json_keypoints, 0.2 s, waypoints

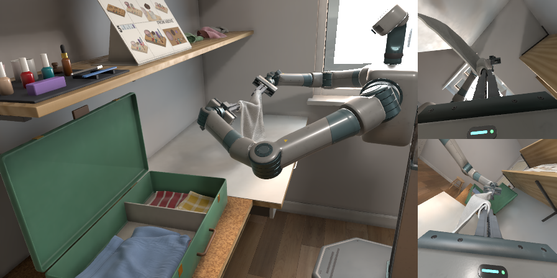R 657 -98 306, 2 99 -10, 82 4 57, 4. L 662 123 306, -2 -99 -11, 82 -8 57, 4. Base. Camera 38 1424 738, 48 -79 -38, -87 -49 -7
{"right": {"points": [655.1, -216.9, 318.1, 647.6, -98.1, 299.1, 666.8, -97.0, 312.6]}, "left": {"points": [664.3, 242.3, 319.3, 671.6, 122.1, 312.8, 652.4, 124.0, 299.2]}, "base": [0.0, 0.0, 0.000]}

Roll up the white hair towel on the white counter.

{"right": {"points": [655.0, -220.2, 319.9, 647.8, -101.5, 300.6, 666.0, -100.4, 313.1]}, "left": {"points": [664.6, 245.1, 320.2, 671.1, 125.0, 313.0, 653.6, 126.7, 300.8]}, "base": [-0.1, 0.0, 0.000]}
